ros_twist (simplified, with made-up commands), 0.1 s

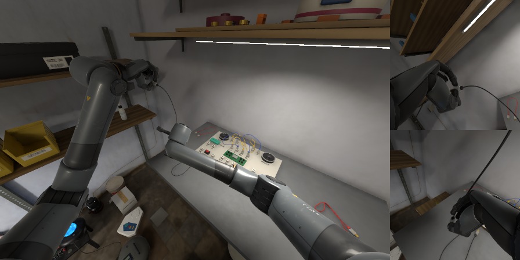R 664 106 983, 11 36 -93, 93 -36 -3, 19, tips 17 29 123, 25 65 124, 6 64 125, -13 40 67. L 681 169 1313, 61 -27 -74, -67 32 -67, 0, tips 17 -33 108, 25 -55 109, 6 -44 65, -13 -42 57. Base. Head 0 36. Camera 138 0 1469, 81 0 -59, 0 -100 0

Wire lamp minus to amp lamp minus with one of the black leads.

right_twist: {linear: {x: 0.000, y: 0.000, z: 0.000}, angular: {x: 0.00, y: 0.00, z: 0.00}}
right_gripper: {position: 0.011}
right_thumb: {thumb_x: 0.000, thumb_y: 0.012, thumb_z: 0.000}
right_index: {index_x: -0.001, index_y: -0.010, index_z: 0.000}
right_middle: {middle_x: 0.000, middle_y: -0.013, middle_z: 0.000}
right_ring: {ring_x: 0.000, ring_y: 0.000, ring_z: 0.000}
left_twist: {linear: {x: 0.000, y: 0.000, z: 0.000}, angular: {x: 0.00, y: 0.00, z: 0.00}}
left_gripper: {position: 0.000}
left_thumb: {thumb_x: 0.000, thumb_y: 0.000, thumb_z: 0.000}
left_index: {index_x: 0.000, index_y: 0.000, index_z: 0.000}
left_middle: {middle_x: 0.000, middle_y: 0.000, middle_z: 0.000}
left_ring: {ring_x: 0.000, ring_y: 0.000, ring_z: 0.000}
cmd_vel: {linear: {x: 0.000, y: 0.000}, angular: {z: 0.00}}
head: {pan: 0.00, tilt: 0.00}
